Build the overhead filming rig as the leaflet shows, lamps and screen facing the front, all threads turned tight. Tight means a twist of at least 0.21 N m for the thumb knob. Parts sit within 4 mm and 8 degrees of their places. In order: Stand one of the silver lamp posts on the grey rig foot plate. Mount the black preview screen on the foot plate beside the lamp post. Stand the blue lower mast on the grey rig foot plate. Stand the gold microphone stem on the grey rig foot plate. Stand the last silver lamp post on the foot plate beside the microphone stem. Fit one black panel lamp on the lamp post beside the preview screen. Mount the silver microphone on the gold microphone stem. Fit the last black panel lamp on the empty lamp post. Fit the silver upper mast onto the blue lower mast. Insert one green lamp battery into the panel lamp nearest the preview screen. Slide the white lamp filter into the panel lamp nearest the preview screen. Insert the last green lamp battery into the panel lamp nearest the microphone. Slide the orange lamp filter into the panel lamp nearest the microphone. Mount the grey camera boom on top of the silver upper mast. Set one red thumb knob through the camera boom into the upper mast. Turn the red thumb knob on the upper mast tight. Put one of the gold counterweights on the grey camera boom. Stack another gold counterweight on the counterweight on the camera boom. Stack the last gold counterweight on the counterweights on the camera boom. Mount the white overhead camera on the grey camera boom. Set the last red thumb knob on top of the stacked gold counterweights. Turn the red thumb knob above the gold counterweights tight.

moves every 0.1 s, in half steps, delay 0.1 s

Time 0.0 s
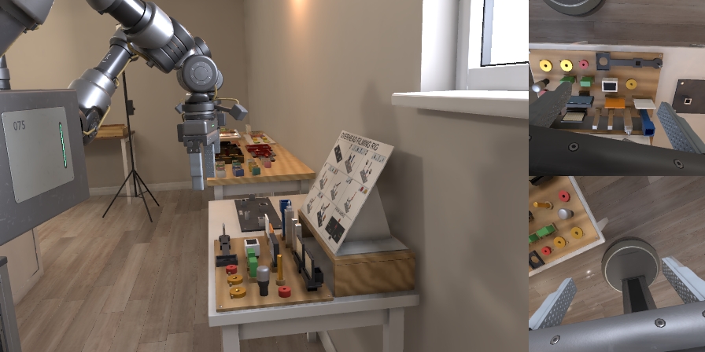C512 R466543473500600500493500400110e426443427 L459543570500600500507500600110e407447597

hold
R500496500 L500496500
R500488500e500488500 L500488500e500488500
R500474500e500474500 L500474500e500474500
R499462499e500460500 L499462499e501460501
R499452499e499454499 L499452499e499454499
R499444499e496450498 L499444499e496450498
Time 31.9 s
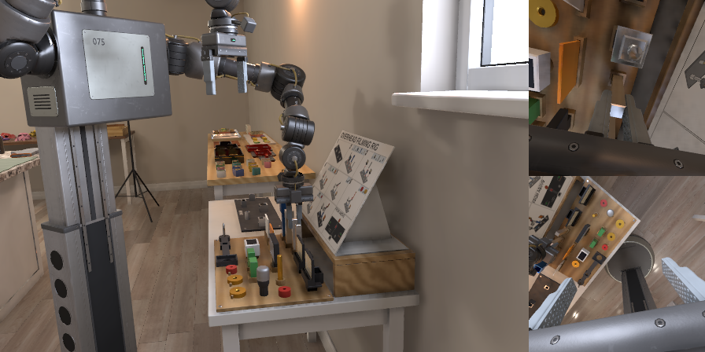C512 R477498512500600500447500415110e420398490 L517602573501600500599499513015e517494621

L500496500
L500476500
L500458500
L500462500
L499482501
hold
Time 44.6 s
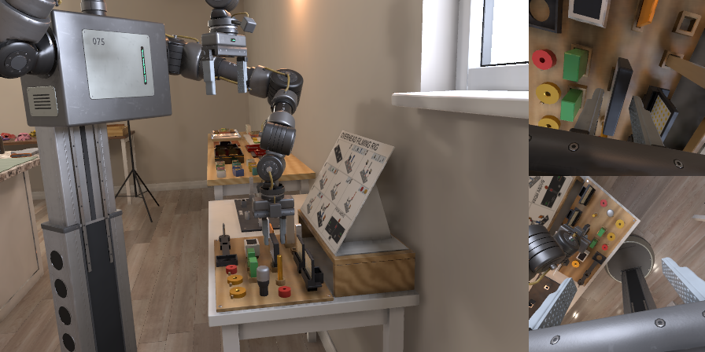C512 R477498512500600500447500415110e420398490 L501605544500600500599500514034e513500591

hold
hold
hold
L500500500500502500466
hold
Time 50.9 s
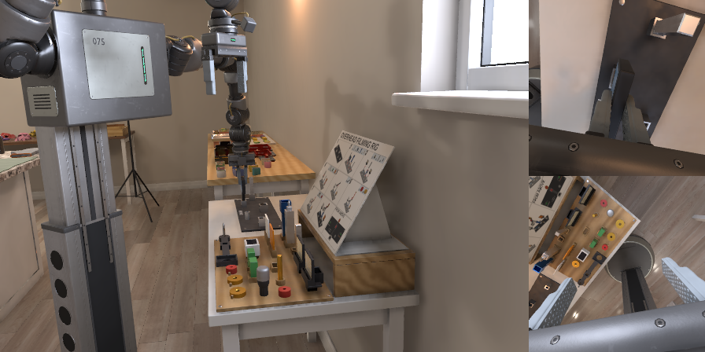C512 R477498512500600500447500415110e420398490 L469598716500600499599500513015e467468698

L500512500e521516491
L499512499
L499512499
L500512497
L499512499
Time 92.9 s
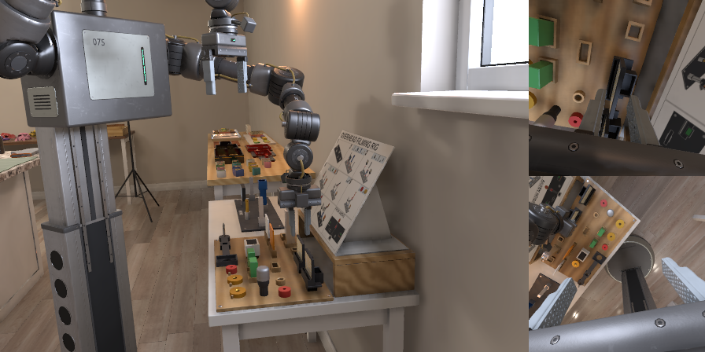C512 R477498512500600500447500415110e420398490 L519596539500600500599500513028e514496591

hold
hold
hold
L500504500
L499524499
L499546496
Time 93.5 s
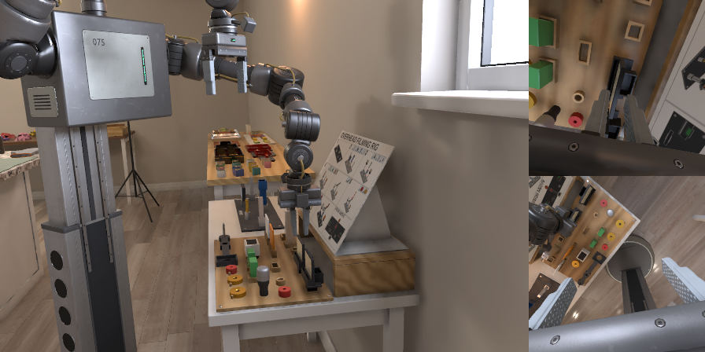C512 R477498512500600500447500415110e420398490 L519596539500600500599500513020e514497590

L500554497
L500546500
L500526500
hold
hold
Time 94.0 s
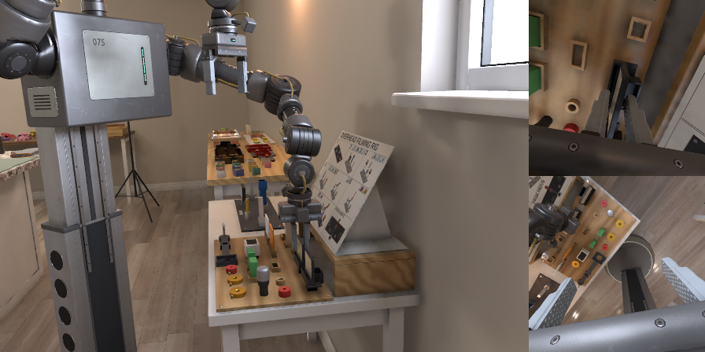C512 R477498512500600500447500415110e420398490 L519606538500600501599500513020e511503588

L500498500500500497480
hold
L500500500500500500500
hold
hold
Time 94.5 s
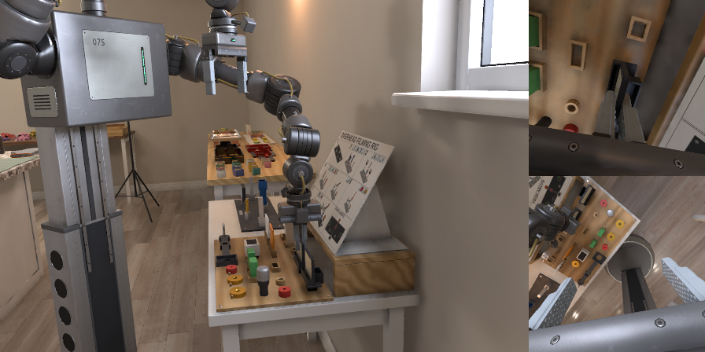C512 R477498512500600500447500415110e420398490 L519606538500600500599500513006e511503588

L500484500
L500458500e514468506
L500452500
L499470501
hold
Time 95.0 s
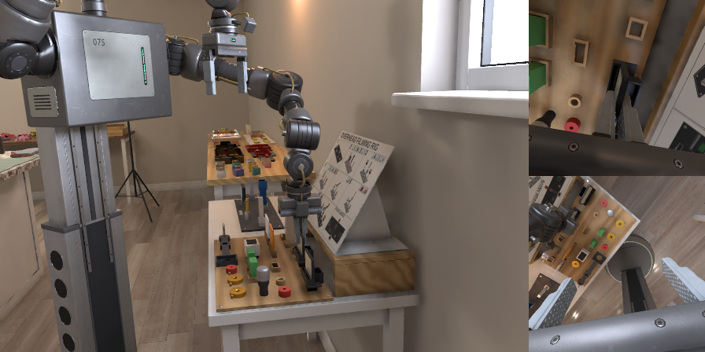C512 R477498512500600500447500415110e420398490 L519600538500600500599500513006e513498589

hold
L500496500
L498474510
L497448525
L493426551
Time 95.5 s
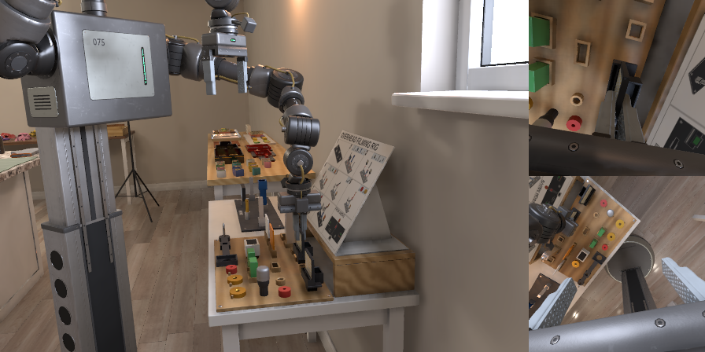C512 R477498512500600500447500415110e420398490 L519596539500600500599500513006e515495593

L490420570
L488418586
L486420593
L488424597e512436594
L486428599e506428594
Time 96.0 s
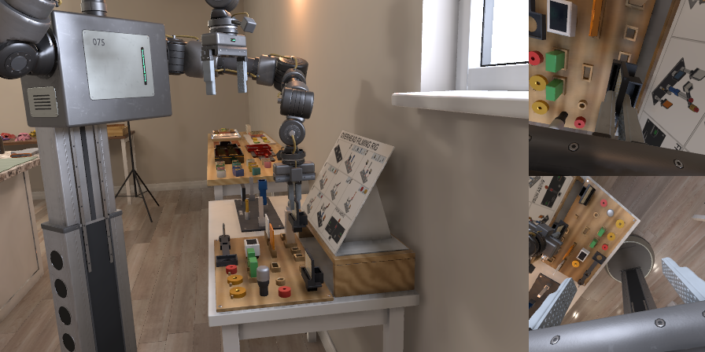C512 R477498512500600500447500415110e420398490 L516578558501600500599499513006e520483615

L483432601e499430598
L482438606e492432599
L480446610e485444606
L480454613e472460615
L477464615e462476619
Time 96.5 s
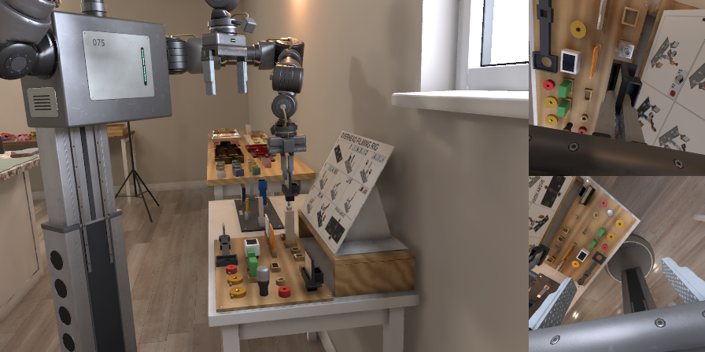C512 R477498512500600500447500415110e420398490 L512562583501600500599499513006e517468640

L476470617
L474478618
L473484620
L472490618
L472494618
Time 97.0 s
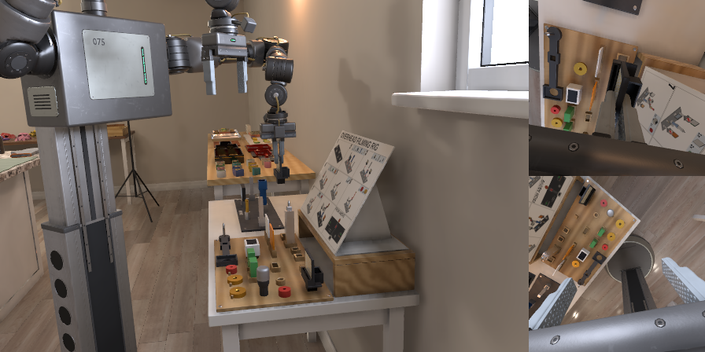C512 R477498512500600500447500415110e420398490 L506557611500600500599500513006e501467670

L470500617
L472504618
L470508617
L469512618
L469514615e381502569
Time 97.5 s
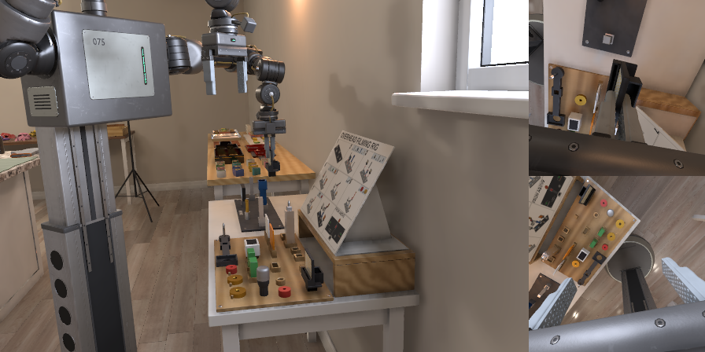C512 R477498512500600500447500415110e420398490 L499557640500600500599500513006e474472694

Re500500500 L470514617e387480555
L472514618e394460543
L472514618e400466534
L473514617
L473516617
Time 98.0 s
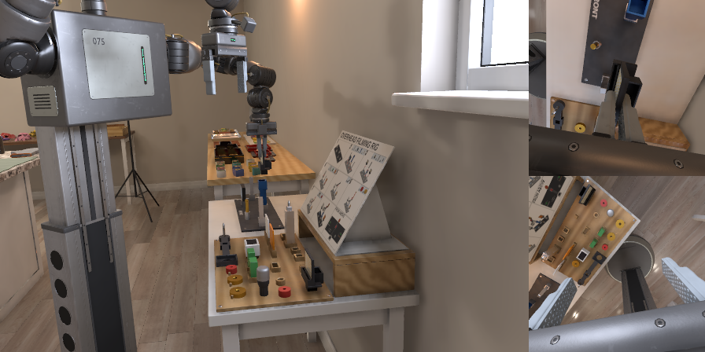C512 R477498512500600500447500415110e420398490 L491561668500600500599500513006e448466704

L473516617
L473518617
L473520614e446496507
L474522615e457502505
L476524617
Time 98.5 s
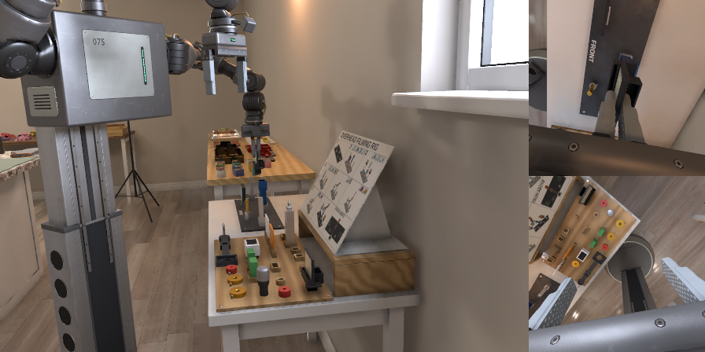C512 R477498512500600500447500415110e420398490 L485566697500600500599500513006e434464707

L476524617
L479526614
L480528616
L480528613
L482526606e521534499
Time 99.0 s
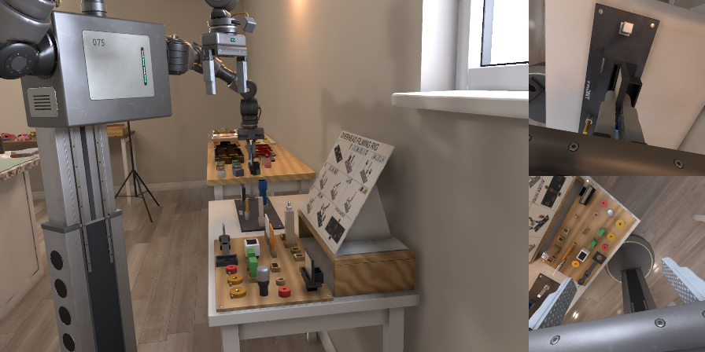C512 R477498512500600500447500415110e420399490 L479573725500600500599500513006e434466707

L485524583
L490520556
L494510531
L498502510
hold
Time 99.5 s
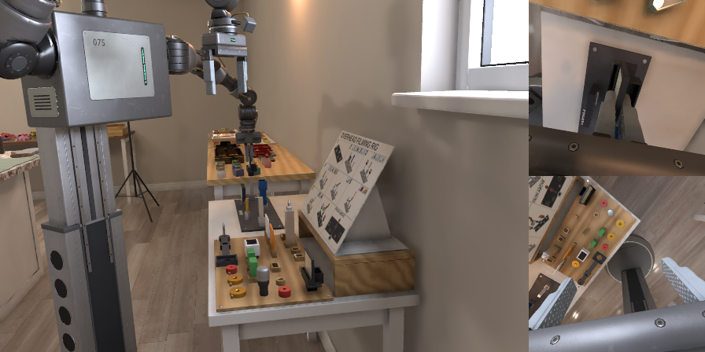C512 R477498512500600500447500415110e420399490 L476577741500600500599500513006e438471706

hold
hold
L500500500
L500504500
L499508499
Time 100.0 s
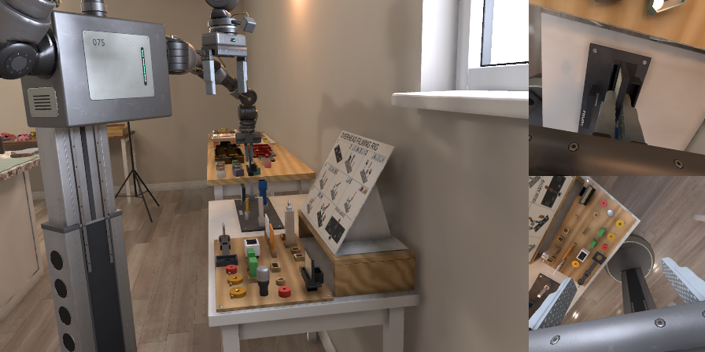C512 R477498512500600500447500415110e420399490 L476578741500600500599500513006e438471706

L499510499
L499510499
L501510499
L501512499
L500512500
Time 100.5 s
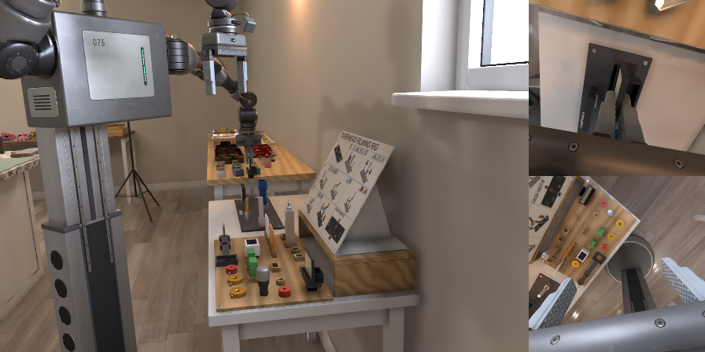C512 R477498512500600500447500415110e420399490 L476581741500600500599500513006e439473706

L499512499
L499510499
L500510500
L500510500
L500510500
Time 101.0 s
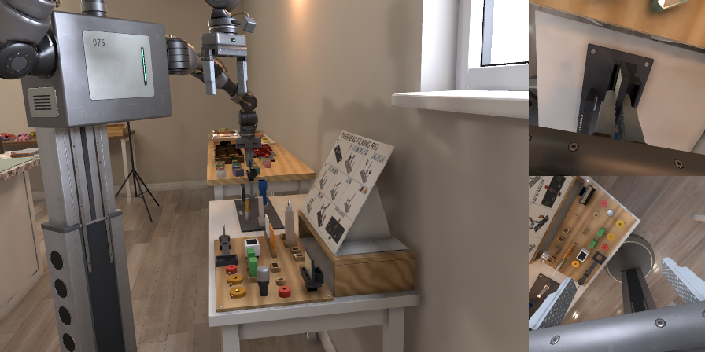C512 R477498512500600500447500415110e420399490 L476584741500600500599500513006e440476706

L499506499
L499502499
hold
hold
L500500500500502500540
L500500500500502500540
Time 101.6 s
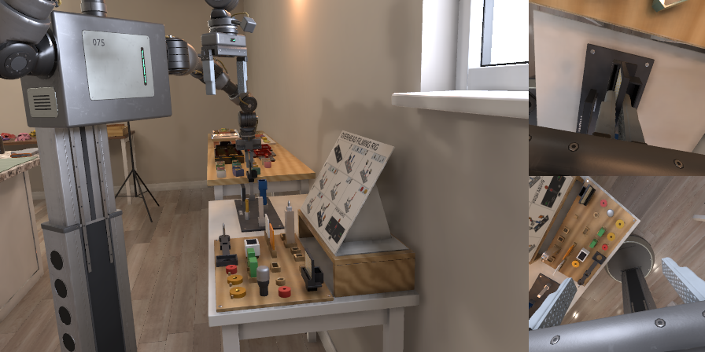C512 R477498512500600500447500415110e420399490 L476584741500600500599500513006e440476706

L500500500500500500540
L499500499500500500538
hold
hold
hold
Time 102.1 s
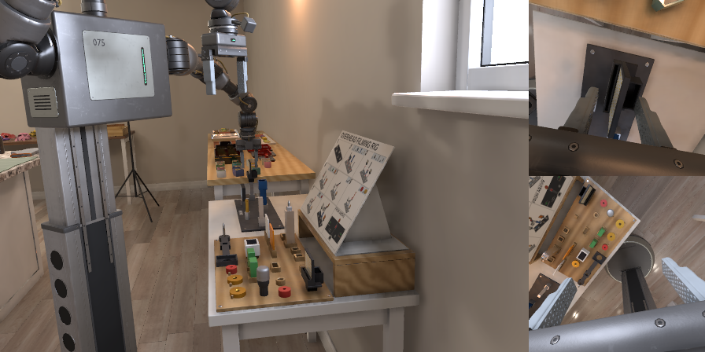C512 R477498512500600500447500415110e420399490 L476585741500600500599500513052e440476706

hold
L500494500
L500470500
L500444489
L504430460
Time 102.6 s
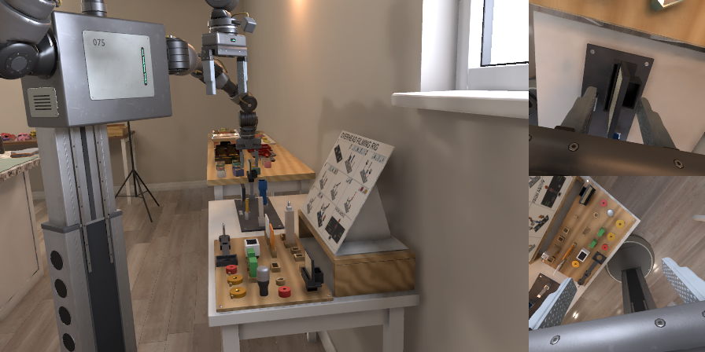C512 R477498512500600500447500415110e420399490 L476581741500600500599500513052e439472706

L507432427
L512450400e452470504
L513474386e462488503
L517494379
L516506380
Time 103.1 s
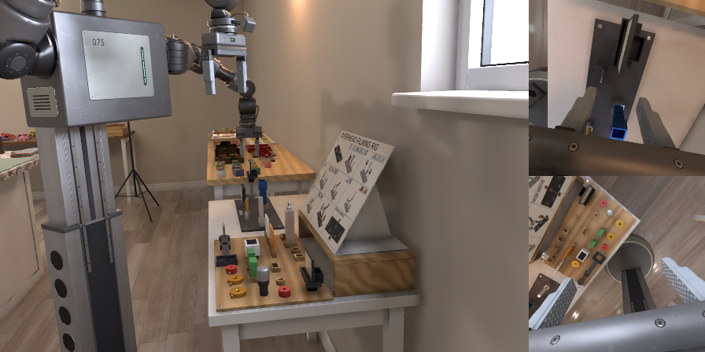C512 R477498512500600500447500415110e420398490 L479569720500600501599499512052e429465707

L517514379497500500500
L514516379
L513516380e534522498
L512516379e545522495
L513518380e558526492
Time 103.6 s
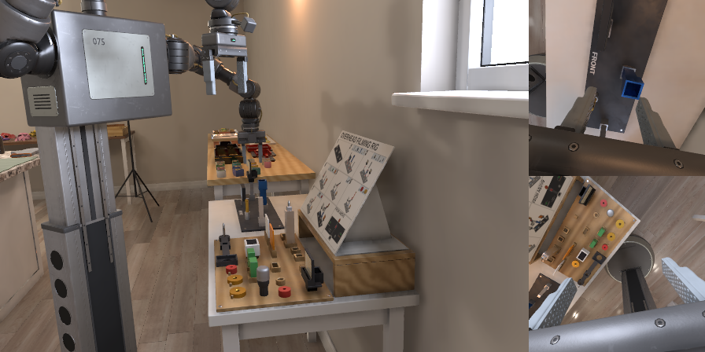C512 R477498512500600500447500415110e420398490 L483573691501600500599499513052e436469707

L510518380
L510518380
L509518381
L510518380
L509518381e637500444
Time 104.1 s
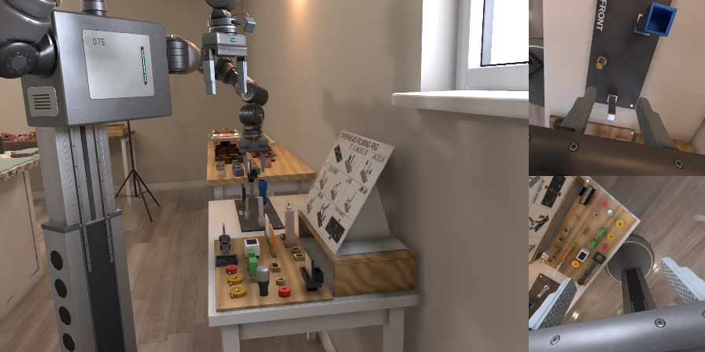C512 R477498512500600500447500415110e420398490 L485577662501600500599499512052e458472701

L506520378e645504429
L503522378e638518416
L504522377e625534406
L504520380e616540398
L500522381e608542384
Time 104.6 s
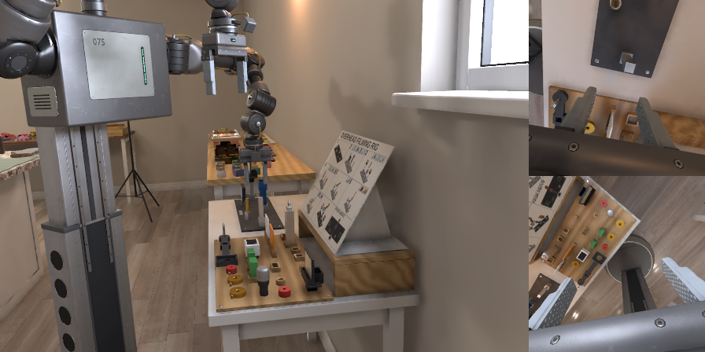C512 R477498512500600500447500415110e420398490 L487582633501600500599499512052e491477681

L503520378
L503520378
L504518380
L504518380
L504518380
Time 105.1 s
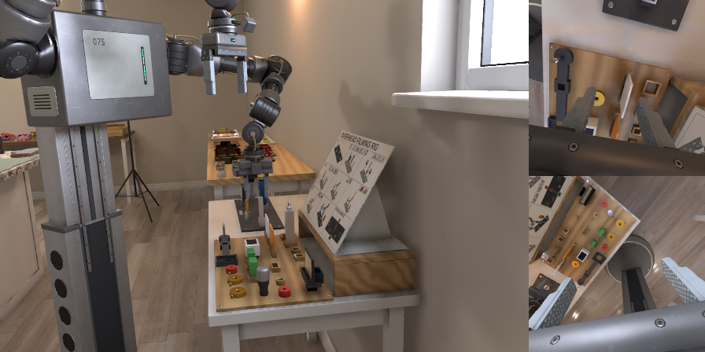C512 R477498512500600500447500415110e420398490 L488587604501600500599499513052e512487649

L503516378e539522361
L503516381
L504516380
L504516380
L504514380
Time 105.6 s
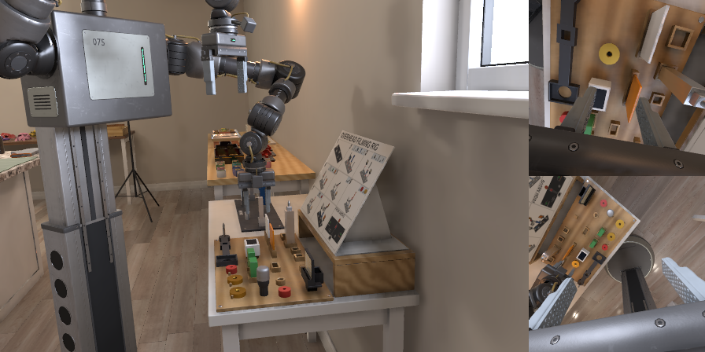C512 R477498512500600500447500415110e420398490 L489592575500600500599500513052e518492616

L506514378e493512385
L506514381e487508391
L507514380e480508392
L504514380e473512396
L504514380e467512399
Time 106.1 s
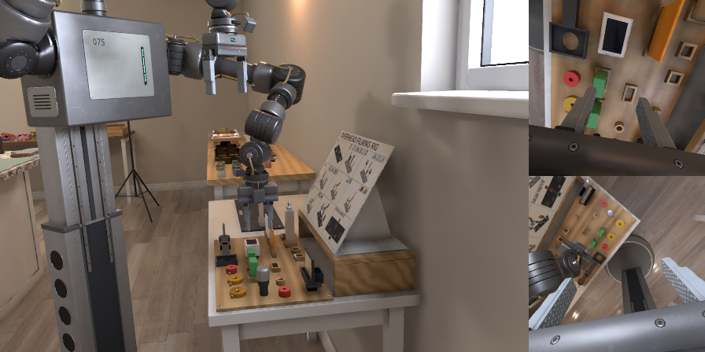C512 R477498512500600500447500415110e420398490 L491595545500600500599500513052e514495589

L506514381e462512399
L506514381e454510400
L506516384e447510401
L504514394
L504512414
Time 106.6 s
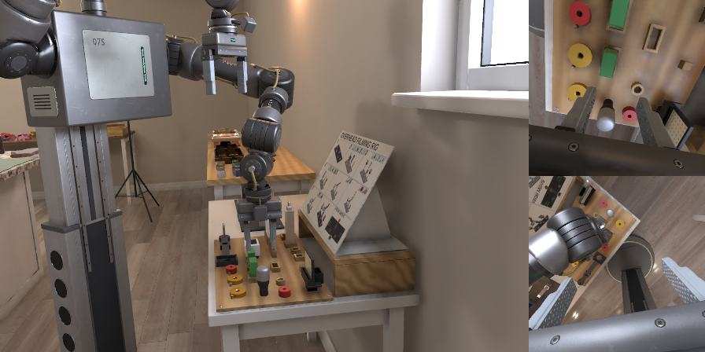C512 R477498512500600500447500415110e420398490 L492599517500600501599500513052e502498564

L503508439
L502506468
hold
hold
L501500501
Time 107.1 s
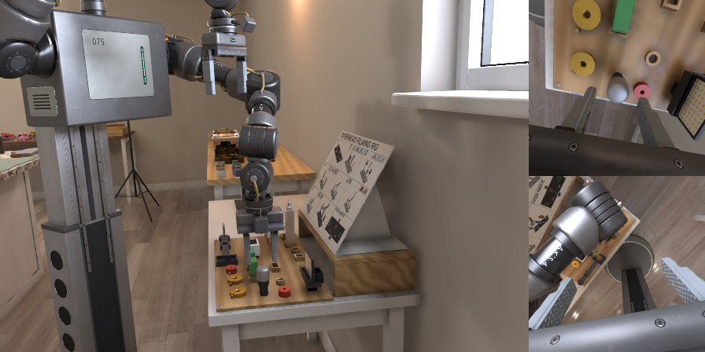C512 R477498512500600500447500415110e420398490 L493601506500600500599500513052e497499557

hold
L501514499500498500500
L501536499
L501552499
L503550500
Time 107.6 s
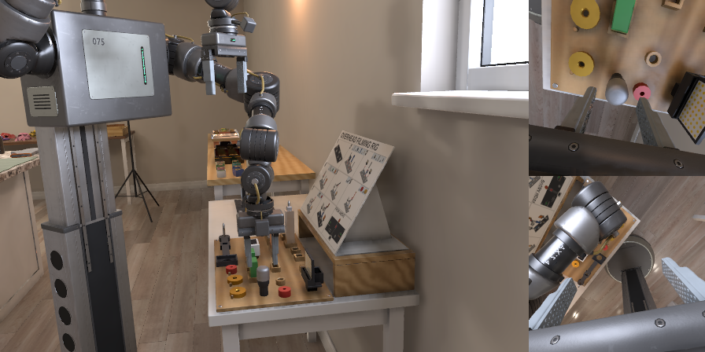C512 R477498512500600500447500415110e420398490 L493605506500600500599500513052e494503556

L501536501
L500518500
hold
hold
hold
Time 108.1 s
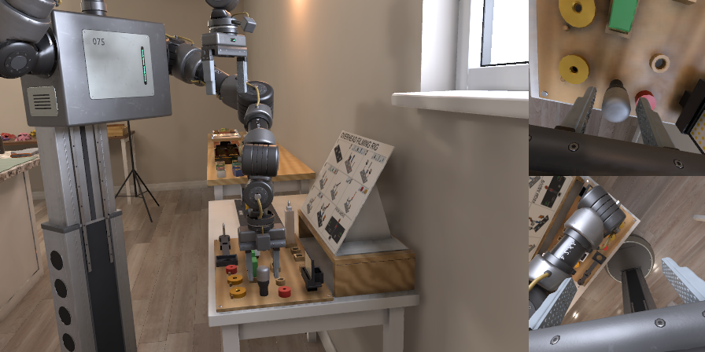C512 R477498512500600500447500415110e420398490 L493611506500600500599500513052e492506555

hold
hold
L501498501
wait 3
L500500500499500501460
L500500500499500501460
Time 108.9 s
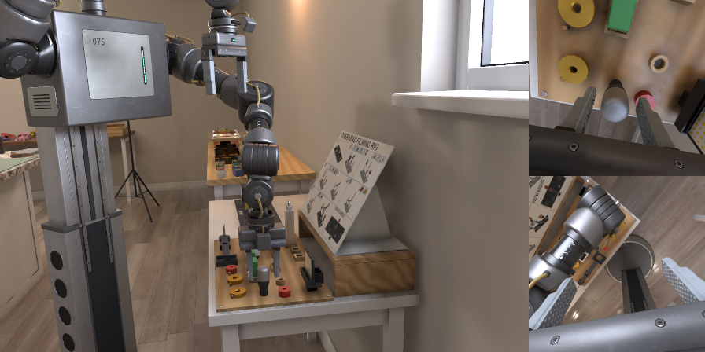C512 R477498512500600500447500415110e420398490 L493611506500600500599500513051e492506556

L499500501500500500460
L497500500500500500463
L500500500
hold
L500494500
L500472500
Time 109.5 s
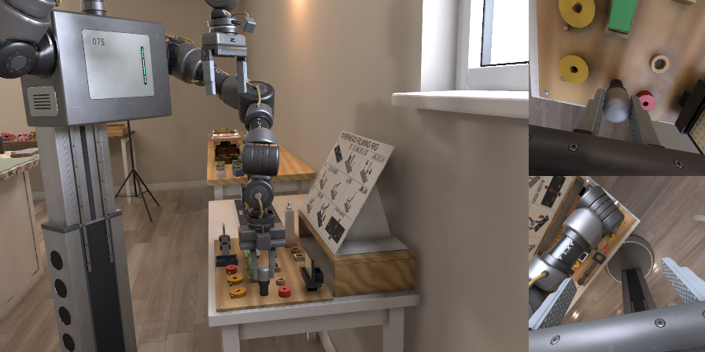C512 R477498512500600500447500415110e420398490 L493611506500600500599500513030e492506556

L500452500
L500460500
hold
hold
L500500500
